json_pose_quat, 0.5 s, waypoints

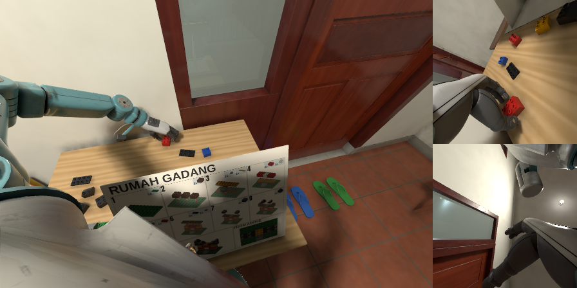R 377 -242 430, 90 21 38, -43 54 72, 96, tips 15 -12 123, 21 106 124, 4 106 125. L 457 454 28, 22 12 -97, -47 88 1, 42, tips 15 -19 124, 21 -76 126, 4 -76 125. Base. Head 29 52. Camera 145 36 586, 55 30 -78, 48 -88 0
{"right": {"position": [0.377, -0.242, 0.430], "rotation": [0.702, 0.180, 0.527, 0.444], "gripper": 0.096, "thumb": [0.015, -0.012, 0.123], "index": [0.021, 0.106, 0.124], "middle": [0.004, 0.106, 0.125]}, "left": {"position": [0.457, 0.454, 0.028], "rotation": [0.122, -0.241, 0.962, 0.033], "gripper": 0.042, "thumb": [0.015, -0.019, 0.124], "index": [0.021, -0.076, 0.126], "middle": [0.004, -0.076, 0.125]}, "base": [0.000, 0.000, 0.000], "head": [0.500, 0.899]}

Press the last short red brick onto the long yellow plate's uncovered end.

{"left": {"position": [0.457, 0.454, 0.019], "rotation": [0.123, -0.241, 0.962, 0.034], "gripper": 0.030, "thumb": [0.015, -0.026, 0.124], "index": [0.021, -0.068, 0.125], "middle": [0.004, -0.069, 0.125]}}
